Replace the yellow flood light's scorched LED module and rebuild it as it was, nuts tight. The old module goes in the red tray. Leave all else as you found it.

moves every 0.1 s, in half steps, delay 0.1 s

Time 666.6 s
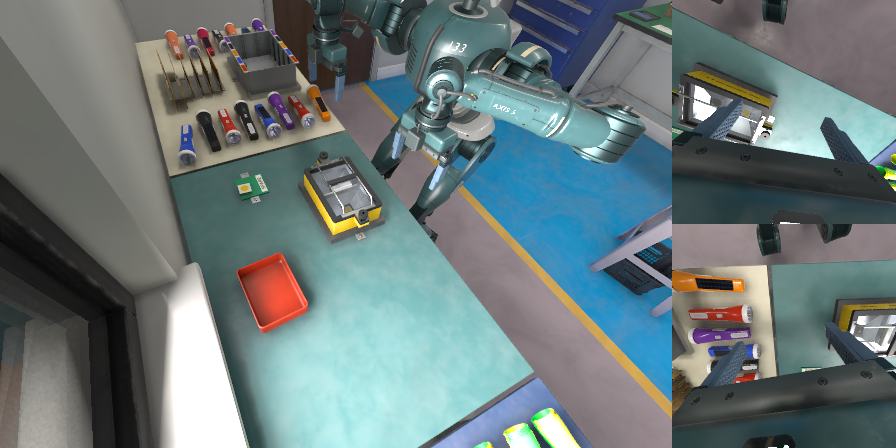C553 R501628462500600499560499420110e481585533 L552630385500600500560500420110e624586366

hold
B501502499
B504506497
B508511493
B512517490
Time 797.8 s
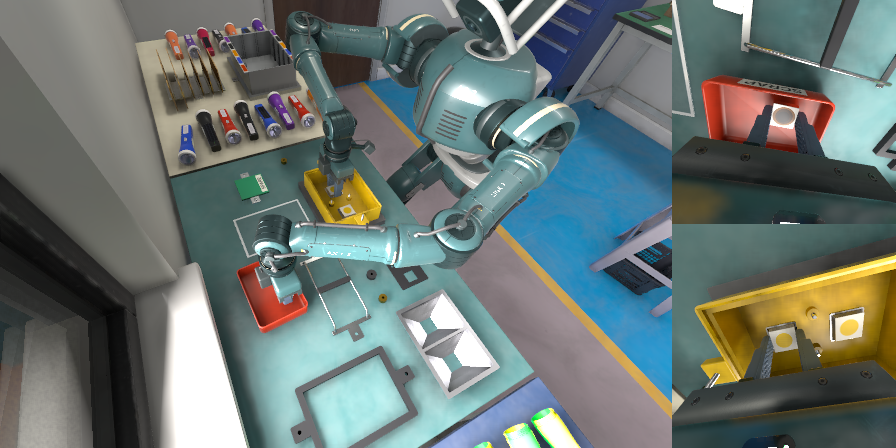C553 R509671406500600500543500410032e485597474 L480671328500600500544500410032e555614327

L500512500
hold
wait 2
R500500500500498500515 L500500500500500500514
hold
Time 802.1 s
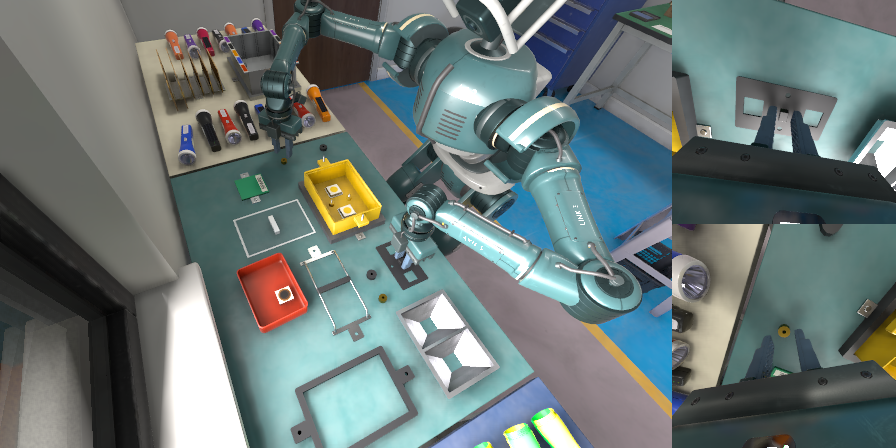C553 R471666437500600500590500457030e488600509 L550674351500600500542499409017e609615304

hold
hold
L500496500
L500476500
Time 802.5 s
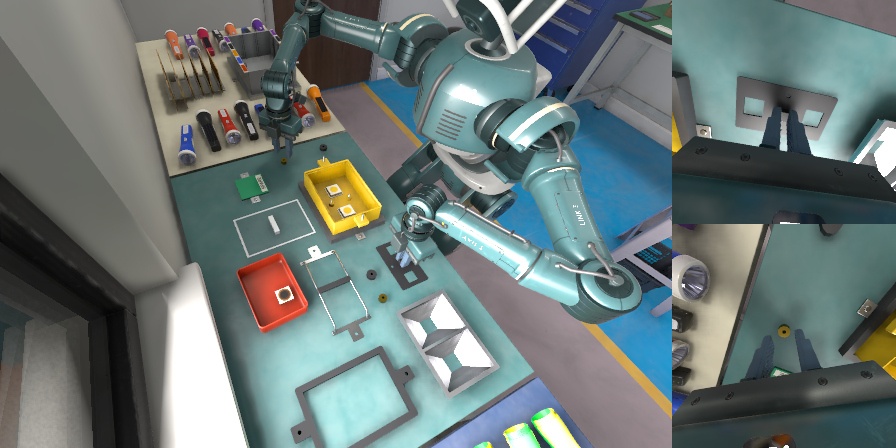C553 R471666437500600500590500457030e488600509 L550674351500600500542499409010e608615304

L499448502
L495422506
L489408515
L473416534
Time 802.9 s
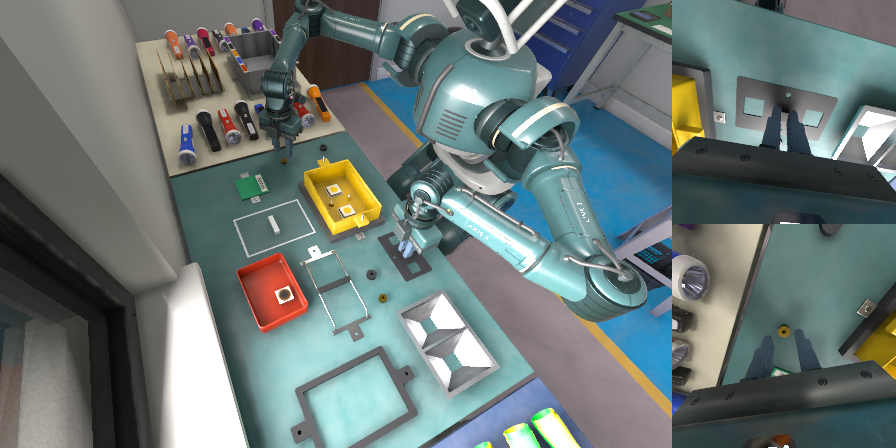C553 R471666437500600500590500457030e488600509 L550661352500600499542499409010e608612303

Re500498500 L456434554e413472511
R500502500 L444460571e393476520
L438482579
L434496582502500501500
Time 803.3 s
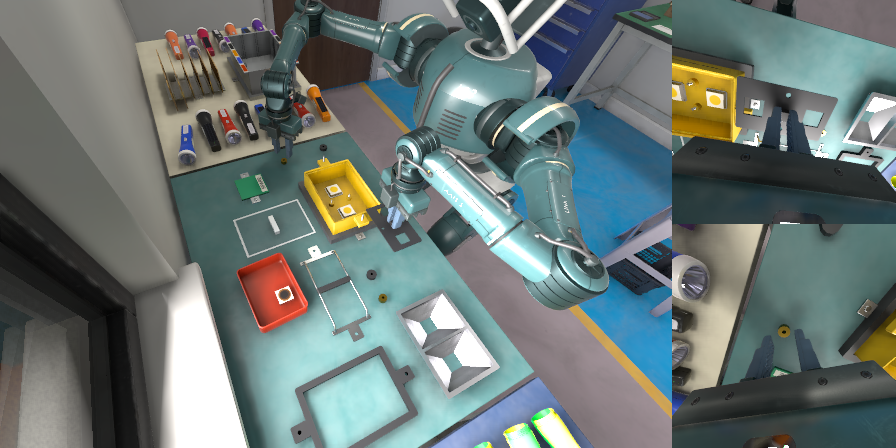C553 R471666437500600500590500457030e488600509 L540649364501600499542499409010e590606306

L434500582
L436500582
L434502582
L435508580
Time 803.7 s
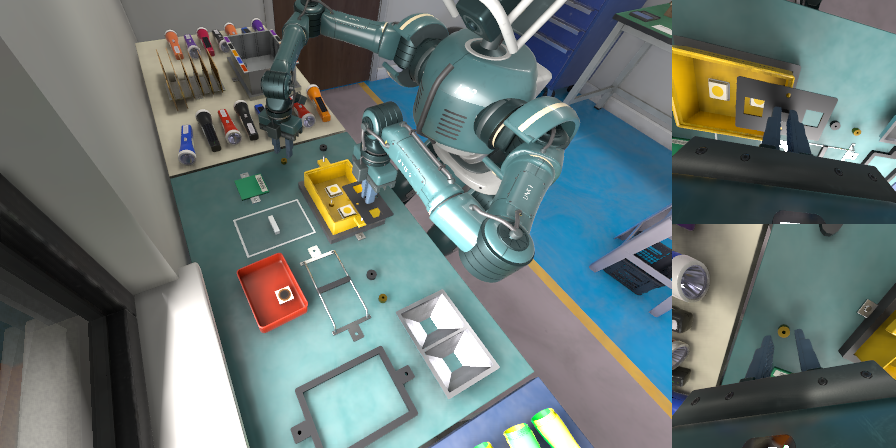C553 R471666437500600500590500457030e488600509 L526648382501600500542499409010e567605317

L439518577e428500567
Re500504500 L452544559e449510551
Re500504500 L469568536e472530531
L486568515
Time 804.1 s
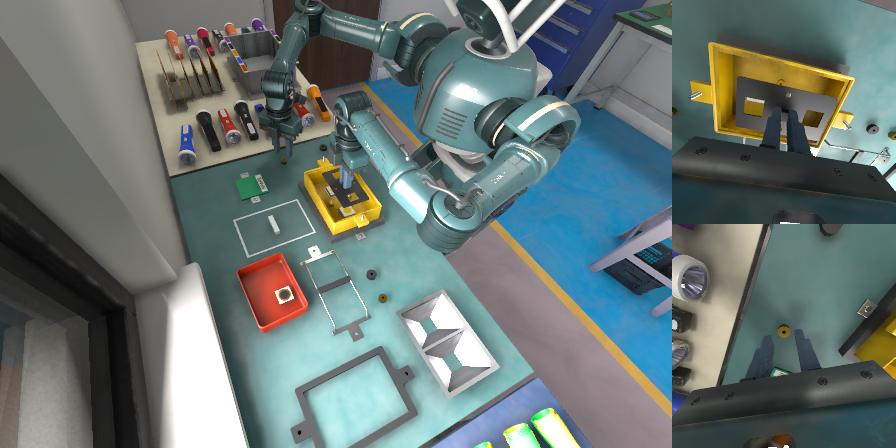C553 R471666437500600500590500457030e487600509 L514655396501600500542499409010e551605330

L496550505
L501528498
hold
hold
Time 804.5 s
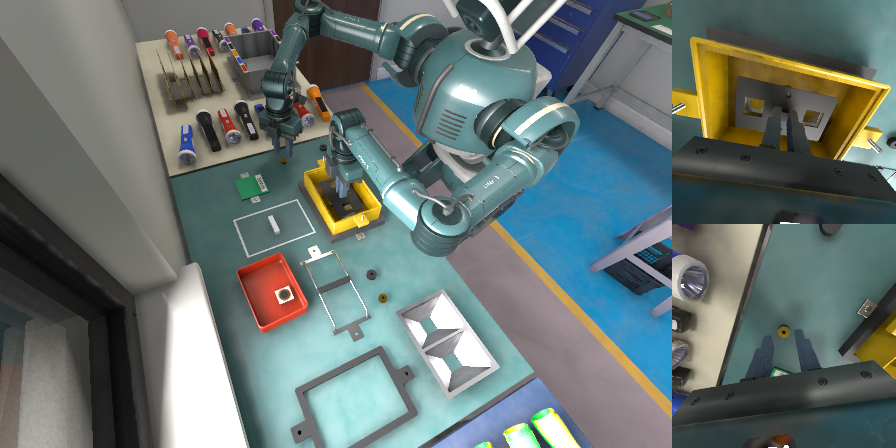C553 R471666437500600500590500457030e488600509 L513664397500600500542500409010e550612332

L500500500
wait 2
L500506500
R500502500 L498512499500498500500
R500514500 L498514499
R500528500 L500512500
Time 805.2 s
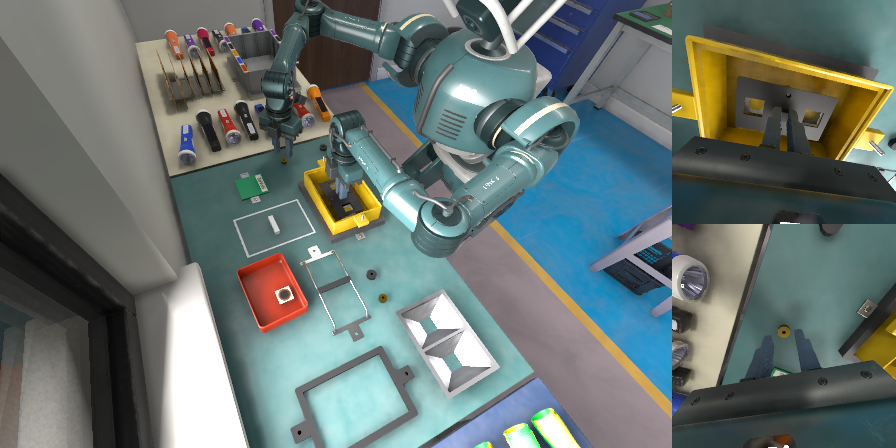C553 R471666437500600500590500457030e488600509 L513666397500600500543500410010e550613332

R500532500
R500526500 L500502500
R500514500
hold
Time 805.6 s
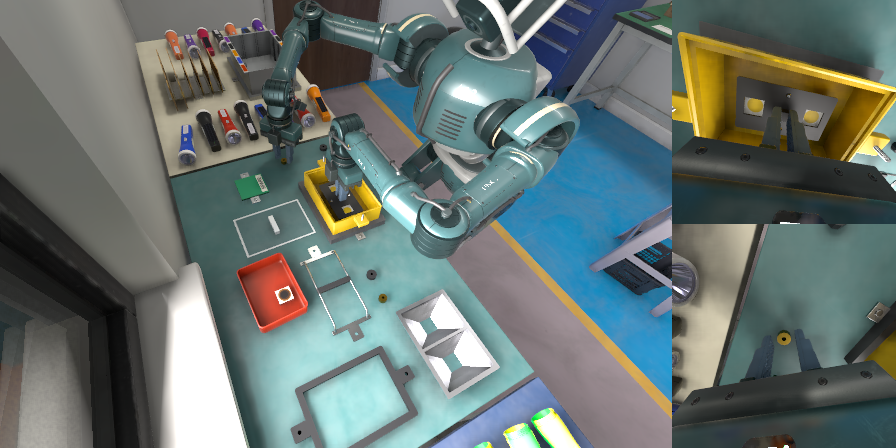C553 R471672437500600500590500456030e487603508 L513667397500600500543500410010e550613332

hold
R500500500500500500470
hold
hold
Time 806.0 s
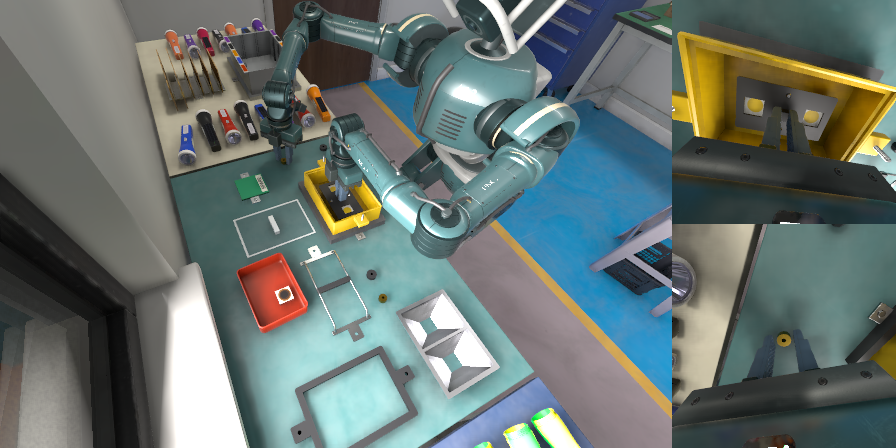C553 R471672437500600500590500456022e487603508 L513667397500600500543500410010e550613332

hold
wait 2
L500504500
L500508500500500500517
L500508500
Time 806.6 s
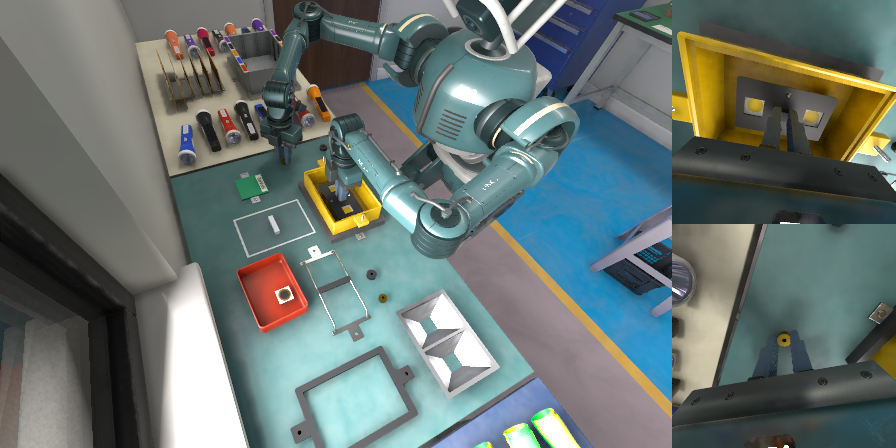C553 R471672437500600500590500456018e487603508 L513667397500600500543500410010e550614332

hold
hold
L500496500
L500478500
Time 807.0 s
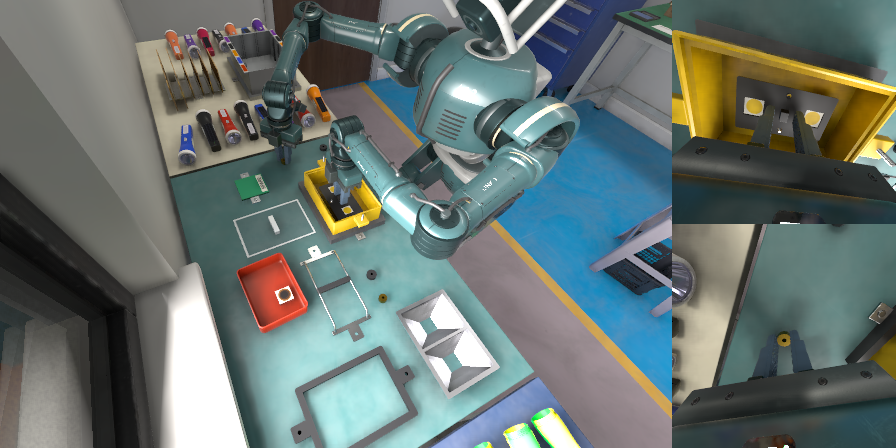C553 R471672437500600500590500456018e487603508 L513668397500600500543500410027e550614332

L500456500
L503432493500496500500
R500496500 L506420483500490500503
R500472500 L512436461500478500500
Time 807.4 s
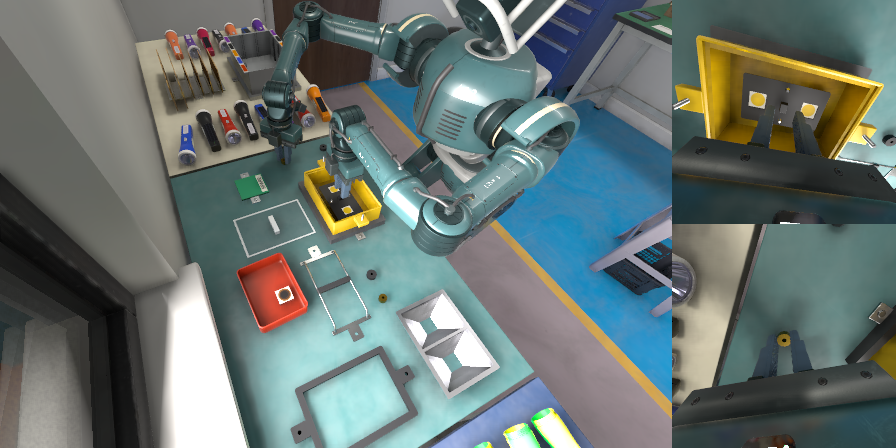C553 R471672437500600500590500456018e487603508 L513660397500600500544500410027e551610331

R501442498e501492503 L518462444500468500500e539476461
R508414493500496500500e504466502 L522482435500464500500e548486454
R520404485500492500500e503450493 L521494433500462500500e552494456
R544414468500482500500 L521498433500462500500
